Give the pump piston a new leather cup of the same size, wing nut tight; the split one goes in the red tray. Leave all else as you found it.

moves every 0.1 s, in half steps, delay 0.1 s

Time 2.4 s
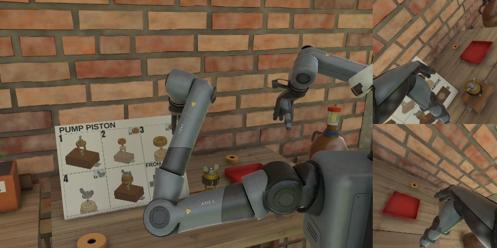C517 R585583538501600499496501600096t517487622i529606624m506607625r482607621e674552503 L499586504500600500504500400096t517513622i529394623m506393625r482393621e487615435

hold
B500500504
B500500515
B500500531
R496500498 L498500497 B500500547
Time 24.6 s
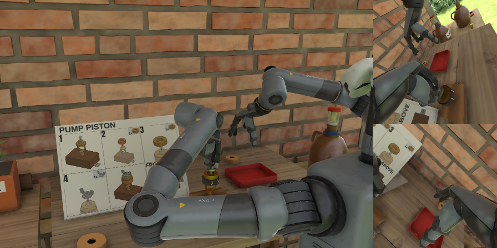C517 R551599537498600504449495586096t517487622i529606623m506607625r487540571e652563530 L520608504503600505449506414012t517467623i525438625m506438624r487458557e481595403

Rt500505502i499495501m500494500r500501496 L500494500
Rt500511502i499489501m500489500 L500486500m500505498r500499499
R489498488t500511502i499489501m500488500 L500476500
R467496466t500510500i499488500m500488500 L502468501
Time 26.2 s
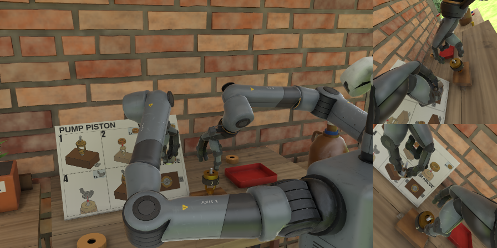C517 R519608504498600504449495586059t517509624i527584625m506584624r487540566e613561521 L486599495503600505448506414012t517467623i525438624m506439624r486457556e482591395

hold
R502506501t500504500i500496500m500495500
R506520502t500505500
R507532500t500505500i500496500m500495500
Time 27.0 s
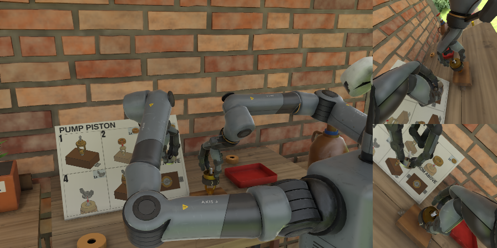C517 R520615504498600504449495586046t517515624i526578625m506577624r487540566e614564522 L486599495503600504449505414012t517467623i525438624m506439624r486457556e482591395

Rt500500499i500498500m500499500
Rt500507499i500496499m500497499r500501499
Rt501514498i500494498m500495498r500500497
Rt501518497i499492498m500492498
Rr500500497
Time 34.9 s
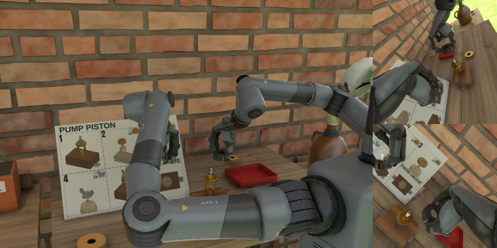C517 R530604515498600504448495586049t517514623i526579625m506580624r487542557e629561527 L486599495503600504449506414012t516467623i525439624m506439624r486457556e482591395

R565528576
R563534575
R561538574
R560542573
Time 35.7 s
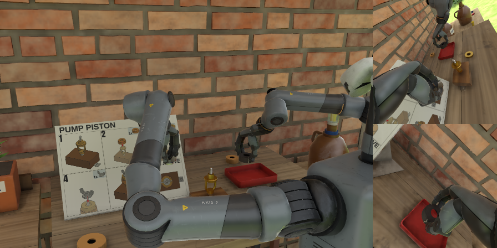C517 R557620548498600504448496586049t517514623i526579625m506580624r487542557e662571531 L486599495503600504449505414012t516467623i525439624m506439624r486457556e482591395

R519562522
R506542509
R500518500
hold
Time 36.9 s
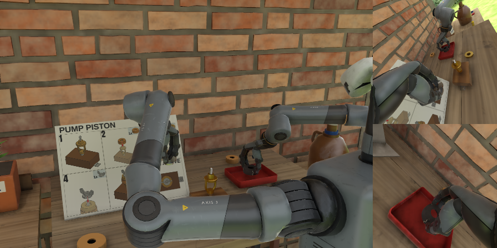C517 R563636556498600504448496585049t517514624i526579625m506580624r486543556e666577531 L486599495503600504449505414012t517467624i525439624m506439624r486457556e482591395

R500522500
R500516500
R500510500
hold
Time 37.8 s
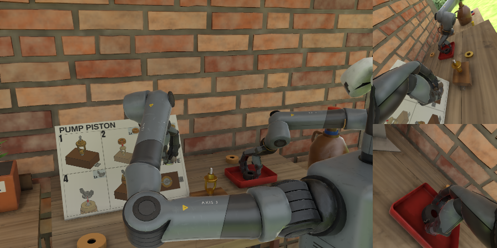C517 R563642556498600504448496585051t517512624i527580624m506580624r486543556e666579531 L486599495503600504449505414012t517467624i525439624m506439624r486457556e482591395

Rt500499500i500502500m500503500
Rt500498500i500503500m500503500
Rt500492500i501508500m500508500r500499504
R500494500t500492500r500497506
R500470500r500498507
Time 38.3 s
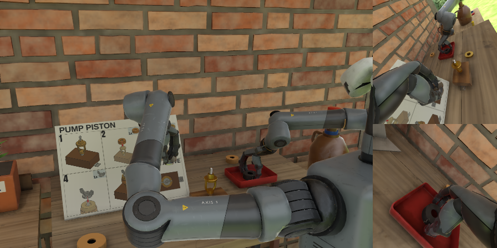C517 R564642556498600504448496585063t517507624i527587625m506587624r487542558e666579531 L486599495503600504449505414012t517467624i525439624m506439624r486457556e482591395

R499448504500502500500i500502500r500499506
R493444524500506500500r500500504
R487452549500508500500r500500503
R478468574500510500500
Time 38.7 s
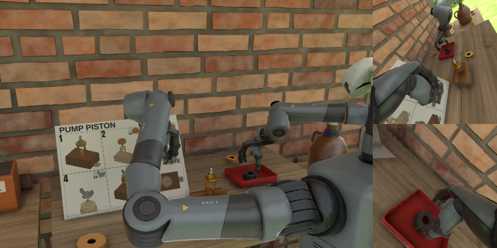C517 R563632560498600504450495587070t517503624i527590624m506590624r487540565e666576531 L486599495503600504449505414012t517467624i525439624m506439624r486457556e482591395

R470480593500512500500
R469492602500514500500
R469500602502514501500
R470510600502514501500
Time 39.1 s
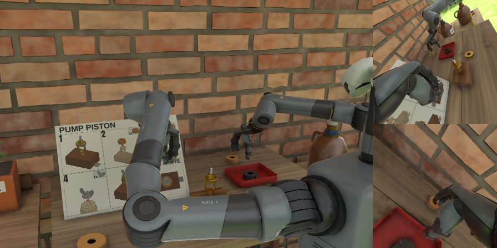C517 R557628577499600503457497590070t516503624i527590624m506590624r487540567e656577533 L486599495503600504449505414012t517467624i525439624m506439624r486457556e482591395

R472520594502514501500
R479530568502510501500
R489536538503506502500
R496524517
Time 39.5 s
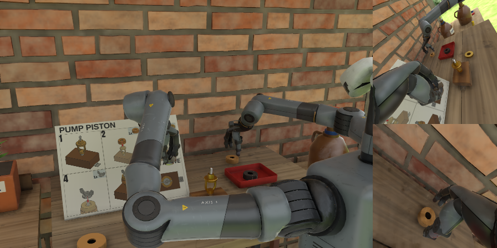C517 R551634597500600503466497594070t516503624i527590624m506590624r487540567e641581533 L486599495503600504449505414012t517467624i525439624m506439624r486457556e482591395

hold
hold
hold
R501512498t500503500i500496500m500497500 Lt500490497
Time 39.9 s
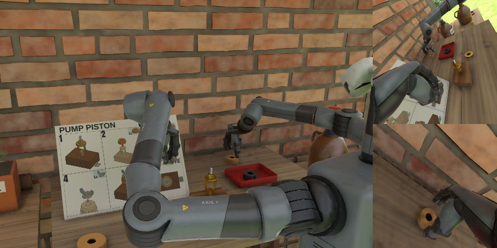C517 R551636598499600505467495594070t516503624i527590624m506590624r487540567e640582533 L486599495503600504449505414012t517467624i525439624m506439624r486457556e482591395

R502524497t500505500i499494500m500495500
R502530497t500505500m500495500
R501528498t500505500i499494500m500495500
R500520500t500505500i499495500m500495500
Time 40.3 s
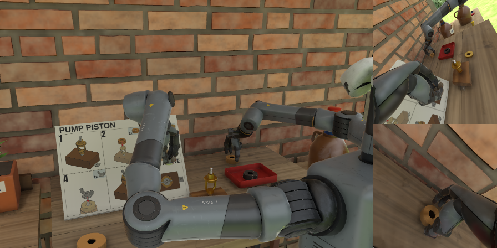C517 R551641598499600505467495594060t517508624i527584625m506585624r487540567e640584534 L486599495503600504449505414012t516467624i525439624m506439624r486457556e482591395

R500512500t500505500i499495500m500495500
Rt500504500i500501500m500495500
R500502500t500504500i500502500m500499500
Rt500505500i500497500m500498500
Rt501512499i499493500m500495499r500500497
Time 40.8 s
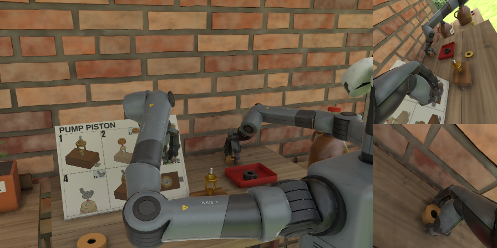C517 R551643598499600505467495594052t517512624i527581625m506580624r487540567e640585534 L486599495503600504449505414012t516467624i525439624m506439624r486457556e482591395

Rt501517498i499490499m500492498
R501496498r500500497
R502470494t501518498i499491499m500490499r500500497
R500440486500498500500r500500497
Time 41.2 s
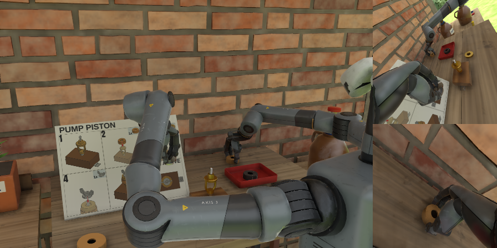C517 R551643597499600505467495594049t516514624i526579625m506580624r487540564e640585534 L486599495503600504449505414012t516467624i525439624m506439624r486457556e482591395

R498424460500496500500r500500497
R495424432498496499500m500491498r500500497
R491434415499494497500
R488444406501494498500r500501498
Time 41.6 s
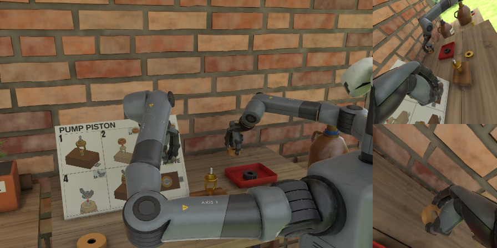C517 R550628589499600504465495594049t516514624i526578625m506579625r487540560e644578533 L486599495503600504449505414012t516467624i525439624m506439624r486457556e482591395

R484452401500494500500
R480454400498494499500
R478460399498494499500r500501499
R475464397498494499500
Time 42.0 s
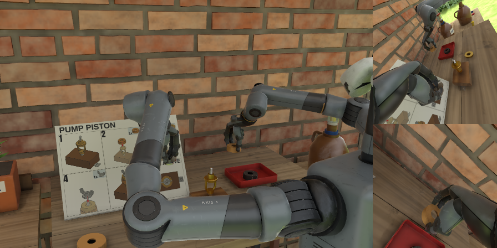C517 R547617568499600505461495592049t516513624i526578625m506579625r487541558e647571532 L486599495503600504449505414012t516467624i525439624m506439624r486457556e482591395

R471466399498494499500
R468468400498494499500
R465472398498494499500 Lt502490497
R462474398500494500500
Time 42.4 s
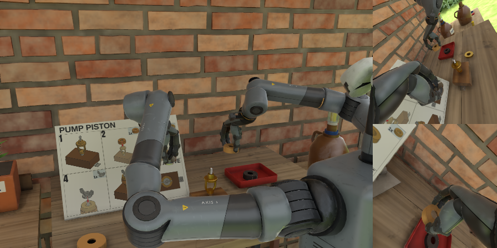C517 R541609546499600505457495590049t516513624i526578625m506579625r487542557e642566531 L486599495503600504449505414012t516467624i525439624m506439624r486457556e482591395

R460476401500494500500
R457480402498492499500
R452484401498492499500
R450490405500494500500
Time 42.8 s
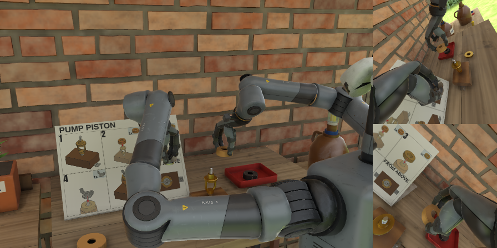C517 R532604524499600504452495588049t516513624i526578625m506579625r487542557e630562528 L486599495503600504449505414012t517467624i525439624m506439624r486457556e482591395

R454500417500496500500
R460510433500496500500
R476528460
R492544487499498502500
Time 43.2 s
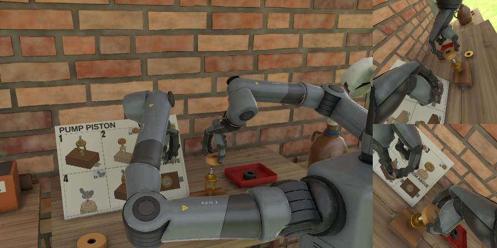C517 R522604506499600505449496586049t516513624i526578625m506579625r487542557e616560522 L486599495503600504449505414012t517467624i525439624m506439624r486457556e482591395

R500550500
R502546501
R500528500
hold
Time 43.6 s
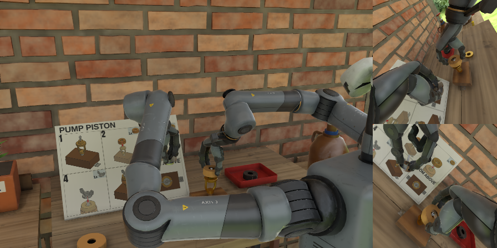C517 R521614504498600504448496586049t516513624i526578625m506579625r487542557e614564522 L486599495503600504449505414012t517467624i525439624m506439624r486457556e482591395

hold
hold
R501504503
R499510504
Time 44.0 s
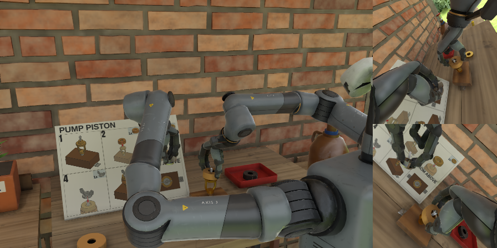C517 R521615504498600504448496586049t516513624i526578625m506579625r487542557e614564522 L486599495503600504449505414012t517467624i525439624m506439624r486457556e482591395

R499514504
R502516501
R502516501t503518498r500501499
R502518501
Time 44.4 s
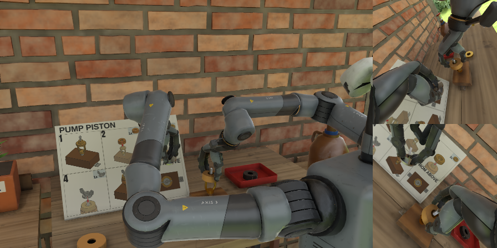C517 R520618504498600504448496585049t517514624i526578625m506579625r487542557e614565523 L486599495503600504449505414012t517467624i525439624m506439624r486457556e482591395

R502516501
R502510501
R502506501
Rt500518497
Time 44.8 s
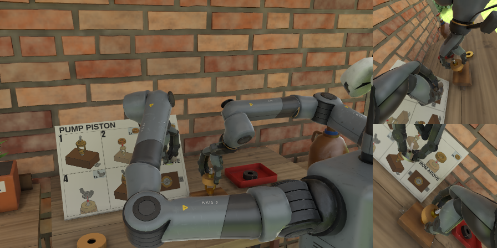C517 R520620504498600504448495585049t518513624i526578625m506579625r486543556e614566523 L486599495503600504449505414012t517467624i525439624m506439624r486457556e482591395

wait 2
R502504501t500509499i500496499m500496499
R502502501t500500501i500500501m500499500
Rt500499500i500501500m500501500
Rt500499500i500501500m500501500
Rt500499500i500502500m500502500
Rt500498500i500503500m500503500
Rt500494500i501507500m500506500r500498504
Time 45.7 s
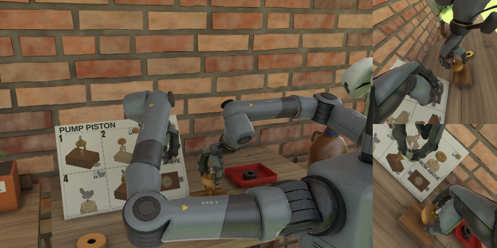C517 R521621505498600504448496586054t518511624i527581625m506581624r486543556e614566523 L486599495503600504449505414012t517467624i525439624m506439624r486457556e482591395

R500494500t499495500i501505500r500497506
R501470498t499497500r500498507
R501446498r500499506
R504440501r500500504 Lt500490496i500505498
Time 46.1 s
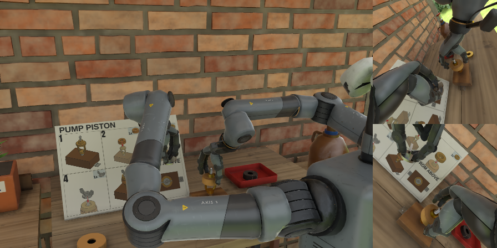C517 R521620505498600504448496586064t517506624i527586625m506586624r487541561e614565523 L486599495503600504449505414012t517467624i525439624m506439624r486457556e482591395

R514448500t500501500
R541472503r500500501
R569498507r500500501e557504526
R587522510
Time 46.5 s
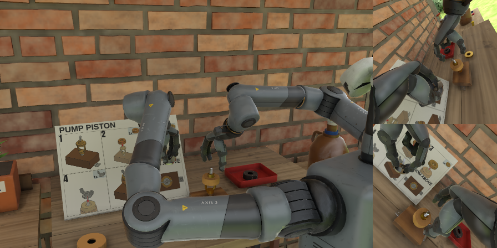C517 R525608505498600504448495585064t517506624i527587625m506587624r487540566e618561523 L486599495503600504449505414012t516467623i525439624m506439624r486457556e482591395

R592538510
R587552510
R581564508
R569576507
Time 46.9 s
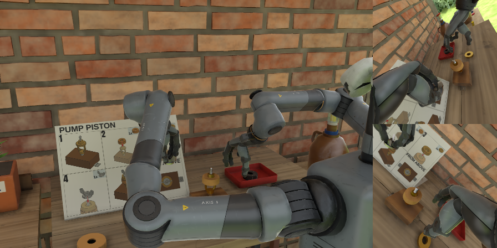C517 R544615507497600504448495585064t517506624i527587625m506587624r487540567e635564530 L486599495503600504449505414012t516467623i525439624m506439624r486457556e482591395

R556582506
R534576503
R513560502
R503534499
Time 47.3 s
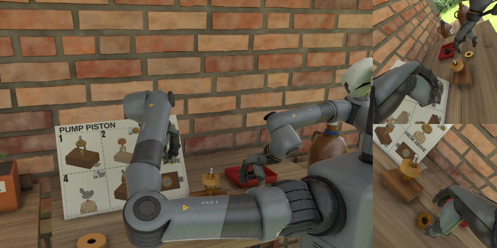C517 R556632508498600504448495586064t517507624i527587625m506587624r487540567e645571532 L486599495503600504449505414012t516467623i525439624m506439624r486457556e482591395

R501510498501500498500
hold
hold
R502510501t500501500i500498500m500497500 Lt502490498
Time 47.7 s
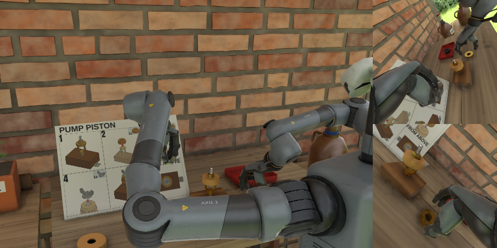C517 R556636508498600504448495585064t517507624i527587625m506587624r487540567e645572533 L486599495503600504449505414012t516467623i525439624m506439624r486457556e482591395

R502522501t500503500i500496500m500495500
R502526501m500495500
R502526501t500503500i500496500m500495500
R500520500t500503500i500496500m500495500
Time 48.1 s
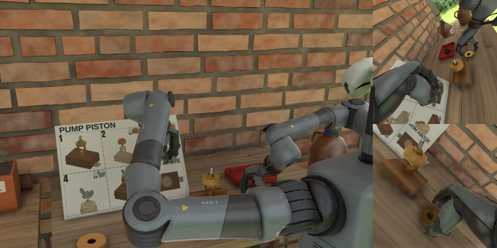C517 R557640508499600504448496586058t517509624i527583625m506583625r487540567e644574533 L486599495503600504449505414012t517467623i525438624m506439624r486457556e482591395

R500512500t500503500i500495500m500495500
Rt500504500i500495500m500495500
Rt500504500i500495500m500495500
Rt500504500i499494500m500495500
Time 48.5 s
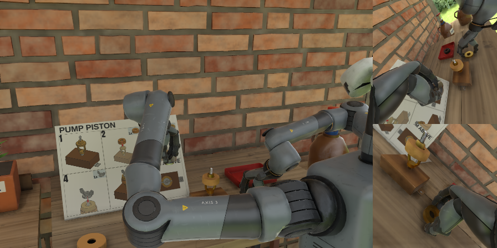C517 R557643508498600504448496585049t517512624i526578625m506577625r487540567e644576533 L486599495503600504449505414012t517467623i525438624m506439624r486457556e482591395

Rt500504500i499494500m500495500
Rt500502500i500498500m500499500
Rt500510499i500496499m500497499r500500498
Rt501517497i500493498m500494498r500500497
R500496500t501518497i499492498m500493498
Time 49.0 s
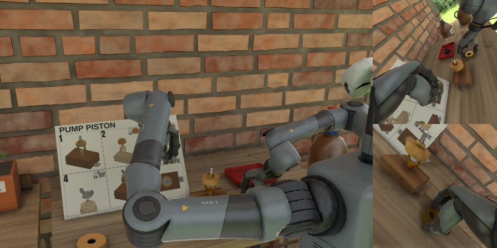C517 R557643508498600504448495585043t517514624i526574625m506573625r487540566e644576533 L486599495503600504449505414012t517467623i525438624m506439624r486457556e482591395

R498472499t502519496i499490498m500491497r500500497
R497442498t501518497i499489498m500490497r500500497
R485418497r500500497
R472410496r500500497
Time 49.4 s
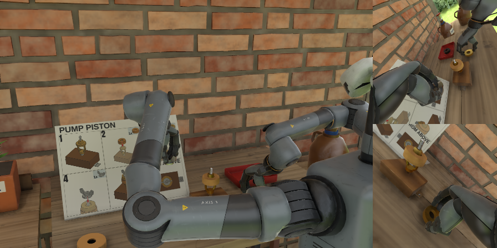C517 R556637508498600504448495585041t517516623i526574625m506573624r487540562e644573533 L486599495503600504449505414012t517467623i525438624m506439624r486457556e482591395

R457412493
R447418494t502518497r500501497
R435426493
R429432491
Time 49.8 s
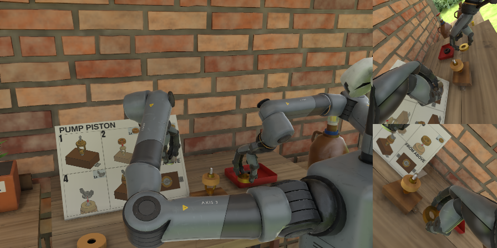C517 R548618507499600504448496586041t516516624i526574625m506572624r487541559e638565530 L486599495503600504449505414012t517467623i525438624m506439624r486457556e482591395

R423440490r500501499
R420450490
R423466490
R433482492
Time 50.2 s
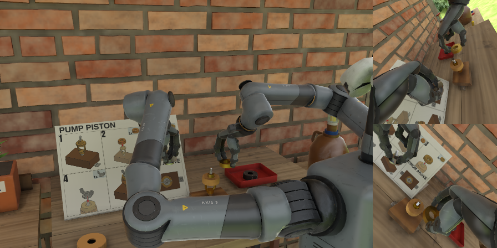C517 R533606506499600504448496586041t516516624i526574625m506572624r487542557e623560525 L486599495503600504449505414012t517467623i525438624m506439624r486457556e482591395

R458508494
R482530498
R496542502 Lt500490497m500505498
R502540501
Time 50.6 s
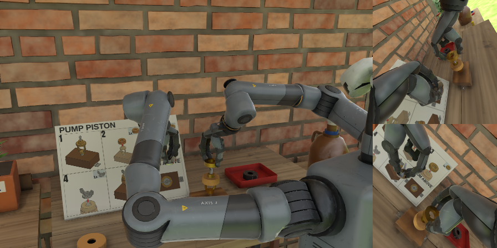C517 R521605504499600504448496586041t517516624i526574625m506572624r487542557e614560521 L486599495503600504449505414012t517467623i525438624m506439624r486457556e482591395

R503522499
R500506500
R500500500
hold
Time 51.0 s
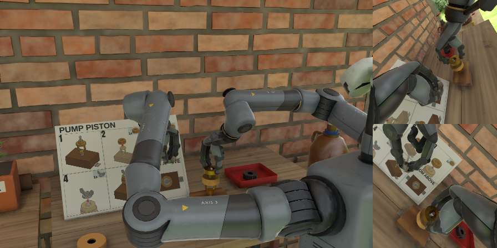C517 R521612504499600504448496585041t517516624i526574625m506572624r487542557e614563522 L486599495503600504449505414012t516467623i525438624m506439624r486457556e482591395

hold
R501502503
R502504504
R502508504t503518497r500501499
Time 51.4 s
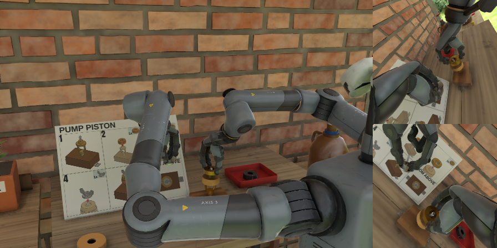C517 R521612504499600504448496585041t517516624i526574625m506572624r487542557e614563522 L486599495503600504449505414012t516467623i525438624m506439624r486457556e482591395

R502510501
R500512500
R499510497
R499510497
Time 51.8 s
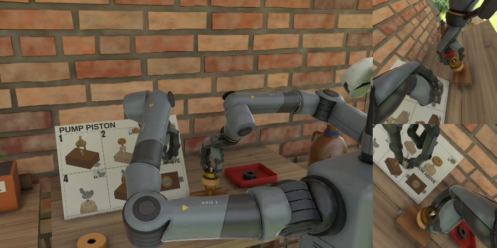C517 R521615505499600504448495586041t518516624i526574625m506572624r486543556e615564523 L486599495503600504449505414012t516467623i525438624m506439624r486457556e482591395

R501508498
hold
R501500498
hold
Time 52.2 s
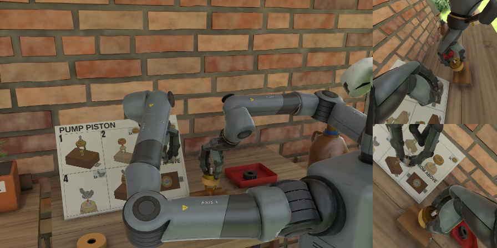C517 R521616505498600505448495585041t518516624i526574625m506572624r486543556e614565523 L486599495503600504449505414012t516467623i525438624m506439624r486457556e482591395

hold
R501502498t500509499i500495499m500496499
Rt499500500i500499500m500499500
Rt500499500i500501500m500501500
Rt500498500i500501500m500501500
Rt500498500i500502500m500502500
R500502500t500497500i500502500m500502500
Rt500493500i501509500m500511500r500498504
R502496501t500495500m500511500r500497506
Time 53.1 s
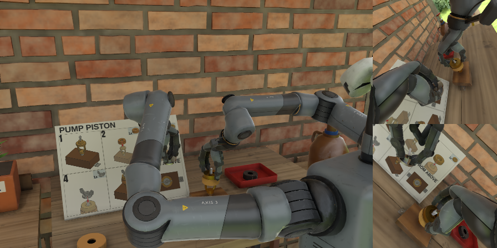C517 R521617505499600504448496585047t517513624i526577625m506575625r486543556e614565523 L486599495503600504449505414012t516467623i525438624m506439624r486457556e482591395

R502470501m500507500r500498507
R502444501r500499506 L506498502
R511436509r500500504 L529496507
R525442524r500500503 L553496514
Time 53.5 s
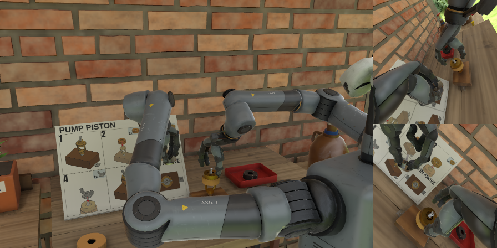C517 R521611505499600504448496585061t517508624i527585625m506585625r487540564e615562522 L486599495503600504449505414012t516467623i525438624m506439624r486457556e482591395

R546454547t500501500 L578496520
R562466565 L592496525
R570478572 L596500525e498498525
R570486572 L593508523
